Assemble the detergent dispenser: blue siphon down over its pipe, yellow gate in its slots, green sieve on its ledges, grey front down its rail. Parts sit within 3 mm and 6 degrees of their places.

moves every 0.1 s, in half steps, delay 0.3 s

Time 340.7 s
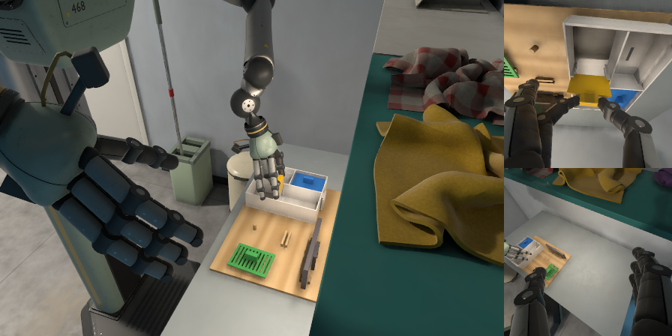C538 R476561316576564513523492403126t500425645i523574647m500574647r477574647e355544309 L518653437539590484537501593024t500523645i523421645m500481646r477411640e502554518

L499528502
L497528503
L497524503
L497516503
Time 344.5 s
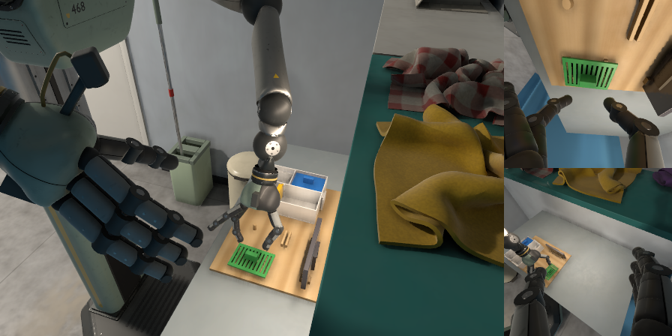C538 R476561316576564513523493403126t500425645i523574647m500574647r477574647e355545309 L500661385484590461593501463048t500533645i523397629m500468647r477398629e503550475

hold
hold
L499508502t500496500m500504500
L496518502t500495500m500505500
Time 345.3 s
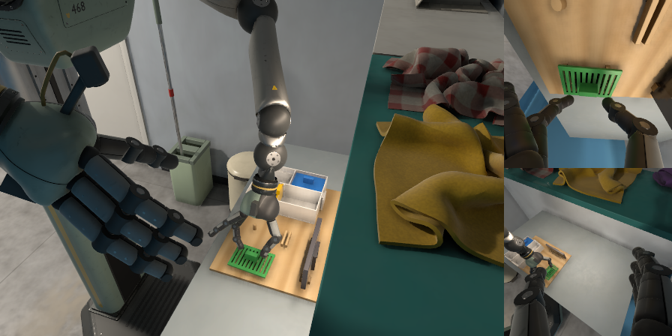C538 R476561316576564513523492403126t500425645i523574647m500574647r477574647e355545309 L499667385482590461592501460041t500530645i523397629m500471647r477398629e501553472

Lt500495500m500505500
Lt500495500m500505500
Lt500498500m500504499
Lt500493498i500503502m500513496r500503503
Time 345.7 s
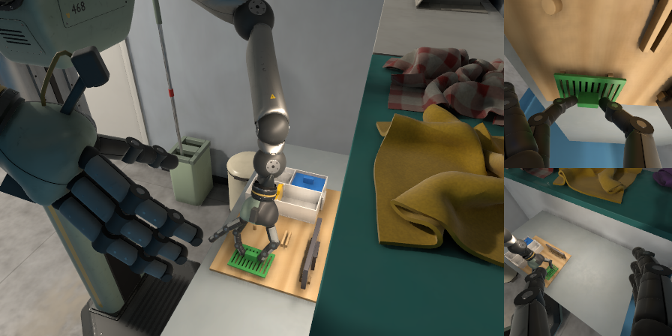C538 R476561316576564513523492403126t500425645i523574647m500574647r477574647e355545309 L499672385483590461592501460031t500525645i523397629m500477647r477398629e499557471

Lt500487495i500506505m500521492r500505504
L499488502t500485494i500506505m500523490r500506505e504488495
L500476503t500484494i500506505m500523490r500506505
L501458508i500506505r500506505
L503446518i500507505m500523491r500507505
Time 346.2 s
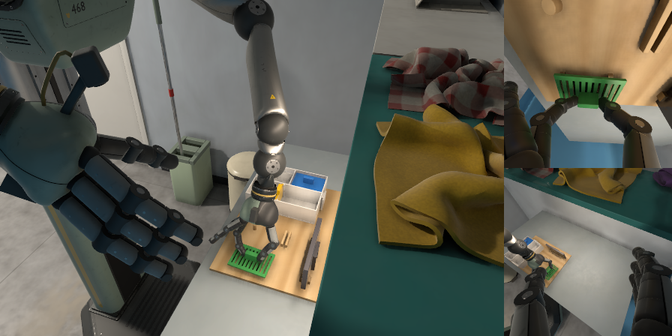C538 R476561316576564513523492403126t500425645i523574647m500574647r477574647e355545309 L499672385483590461592501460027t500524645i523400631m500479647r477400631e499557471

L508438533497500500500i500507504r500507504
L511440554496500502500i500506504r500507504
L517452575i500507504r500507504
L522464590497500503500i500507504r500507504
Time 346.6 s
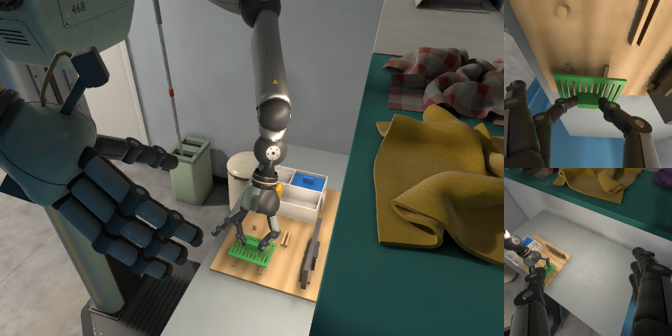C538 R476561316576564513523493403126t500425645i523574647m500574647r477574647e355545309 L500663387483590461592500461026t500523645i523407637m500479646r477407637e503551474

L523478599496500502500i500505502r500507504e512472590
L525490603496500502500i500504502r500506503e505478586
L524498605497500503500i500504501e498484585
L525498603496498502500e492486586
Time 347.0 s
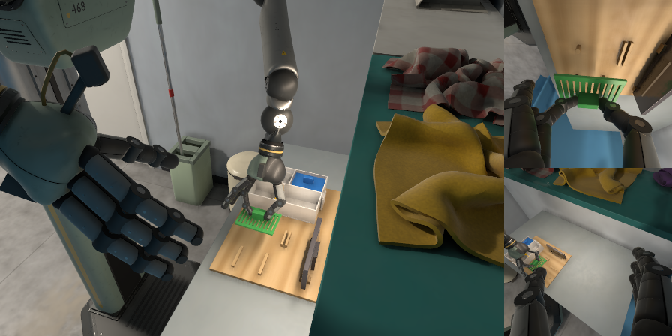C538 R476561316576564513523492403126t500425645i523574647m500574647r477574647e355545309 L504652405482589459592500461026t500523645i523417643m500479646r477417643e509543492

L525498603496498502500e489486580
L525500603496498502500e484486576
L525502603497500503500e479498574
L524500597497500503500e473502574
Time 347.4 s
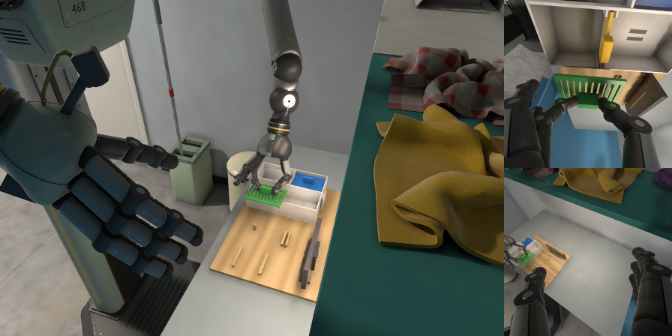C538 R476561316576564513523492403126t500425645i523574647m500574647r477574647e355545309 L510652427482588456593500462026t500523645i523422644m500479646r477421645e509538512

L521502586
L517504572497500500500
L512506550
L505510534
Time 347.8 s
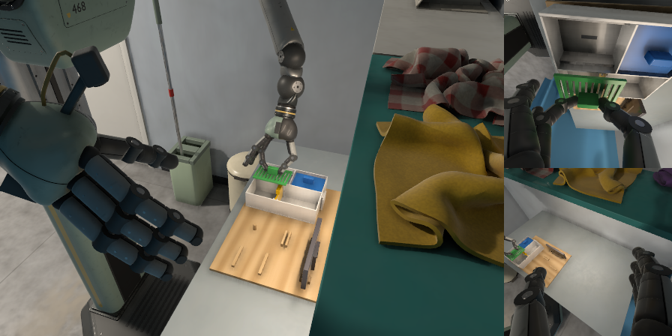C538 R476561316576564513523492403126t500425645i523574647m500574647r477574647e355545309 L516652449481587454593501463026t500523645i523422644m500479646r477421645e504537530

L504510520
L502510510
L499508502
L497504500
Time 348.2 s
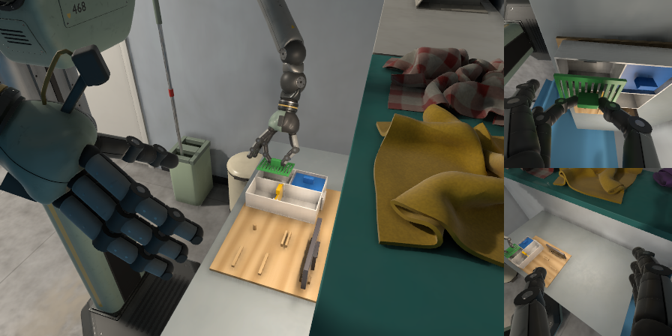C538 R476561316576564513523492403126t500425645i523574647m500574647r477574647e355545309 L518654459481586453593500463026t500523645i523422644m500479646r477421645e501536537

hold
L499500502
hold
hold
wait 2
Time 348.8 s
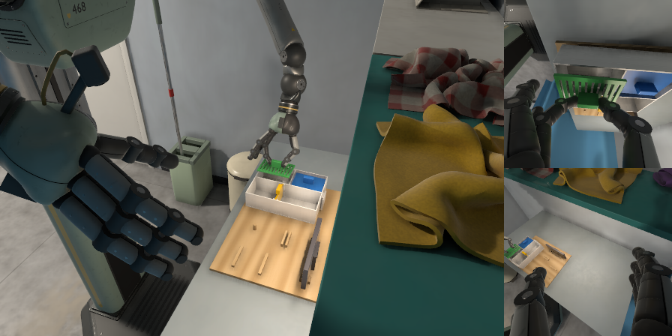C538 R476561316576564513523492403126t500425645i523574647m500574647r477574647e355545309 L519656459481586453593500463026t500523645i523422644m500479646r477421645e501538536

L499502502499498502500
L497506503
L497512503
L499518502
L500518503
L500516506
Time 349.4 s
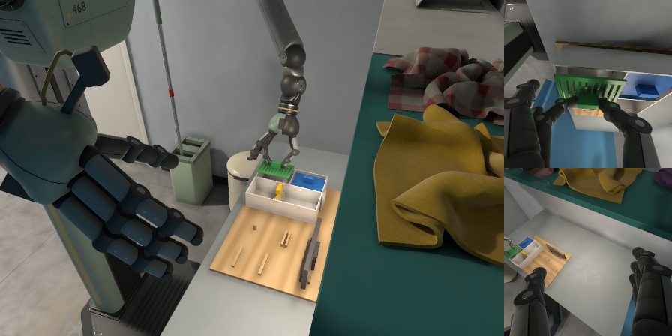C538 R476561316576564513523492403126t500425645i523574647m500574647r477574647e355545309 L519657460480586452593501463026t500523645i523422644m500479646r477421645e501538536

L499514502504500498500
L497514497508500497500
L497512497510500495500e502510489
L498510499508500497500e501512490
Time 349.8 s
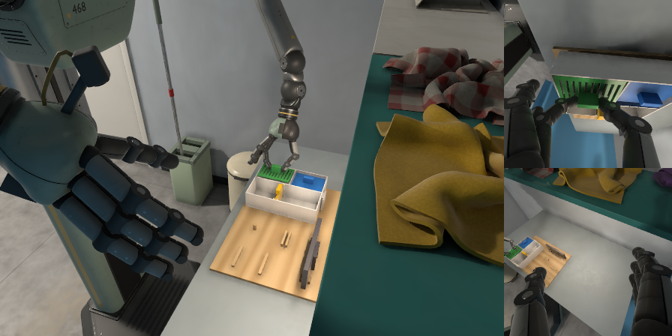C538 R476561316576564513523492403126t500425645i523574647m500574647r477574647e355545309 L519661460480586453593501463026t500523645i523422644m500479646r477421645e501541535

L497508500e501508490
L499504502501500498500e501506493
L499502502
hold
